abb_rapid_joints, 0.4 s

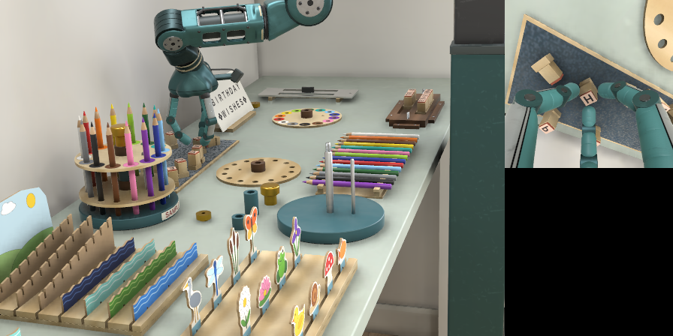R joints -23 18 71 -37 -107 -68, 444 84 43, 0 0 -100, 8 100 0, 28, tips 0 -22 152, 19 11 153, -19 11 152. Torso joints 812. Base. Camera -179 1640 515, 30 -90 -31, -95 -29 -6
MoveAbsJ [-22.8,18.2,71.0,-36.7,-106.7,-67.9], vmax, fine, tool0;
g_MoveTo 27.7;
Set_thumb [0.0,-22.3,152.4];
Set_index [19.2,11.1,152.5];
Set_middle [-19.1,11.0,152.4];
Set_torso [811.9];
Set_base [0.0,0.0,0.0];

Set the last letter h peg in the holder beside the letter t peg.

MoveAbsJ [-22.8,18.1,70.7,-36.6,-106.4,-67.7], vmax, fine, tool0;
g_MoveTo 22.4;
Set_thumb [0.0,-18.3,152.4];
Set_index [15.7,9.1,152.5];
Set_middle [-16.1,9.5,152.4];
